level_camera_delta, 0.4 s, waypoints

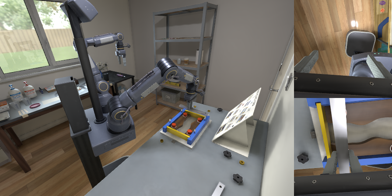R 292 534 870, 0 100 0, -67 0 -74, 24. L -240 239 1217, 0 100 0, 52 0 -86, 110. Base. Camera 653, -3 44 90, 100 6 0

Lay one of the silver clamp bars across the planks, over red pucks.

R500509500500500500476 L500500500500500500500 B500500500
